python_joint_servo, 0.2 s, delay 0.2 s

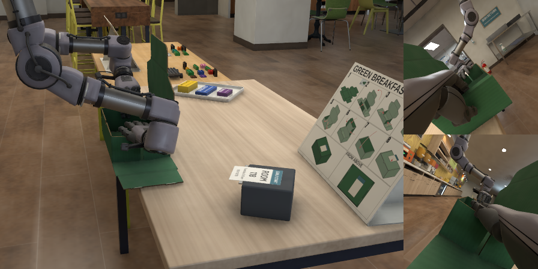R joints 5 4 65 70 -90 -101, 323 -101 813, -16 48 -86, 3 87 49, 29, tips 53 104 74, 30 143 97, 5 153 102, -20 145 97, -44 121 87. L joints -5 8 89 68 -87 -95, 328 131 856, 1 -40 -92, 0 92 -40, 5, tips 14 -36 123, 21 -56 124, 5 -56 124, -12 -43 59, -28 -40 52. Torso joints 628. Base. Camera 157 -1343 1345, 26 90 -35, 96 -28 1
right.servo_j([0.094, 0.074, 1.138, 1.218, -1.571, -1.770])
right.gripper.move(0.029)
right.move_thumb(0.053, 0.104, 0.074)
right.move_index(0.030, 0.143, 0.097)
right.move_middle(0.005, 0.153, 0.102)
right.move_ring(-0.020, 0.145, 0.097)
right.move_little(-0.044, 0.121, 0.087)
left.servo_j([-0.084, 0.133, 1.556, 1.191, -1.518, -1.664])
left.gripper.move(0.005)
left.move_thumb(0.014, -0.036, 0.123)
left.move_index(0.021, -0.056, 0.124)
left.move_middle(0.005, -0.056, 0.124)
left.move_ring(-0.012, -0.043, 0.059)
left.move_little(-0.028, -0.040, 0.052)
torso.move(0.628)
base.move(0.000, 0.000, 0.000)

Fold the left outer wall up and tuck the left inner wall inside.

right.servo_j([0.115, 0.073, 1.064, 1.223, -1.569, -1.791])
right.move_thumb(0.054, 0.104, 0.075)
right.move_little(-0.044, 0.122, 0.085)
left.servo_j([-0.066, 0.177, 1.476, 1.344, -1.516, -1.719])
left.gripper.move(0.000)
left.move_thumb(0.021, -0.076, 0.100)
left.move_index(0.020, -0.039, 0.117)
left.move_middle(0.005, -0.042, 0.116)
left.move_ring(-0.012, -0.043, 0.056)
left.move_little(-0.028, -0.041, 0.051)
torso.move(0.627)
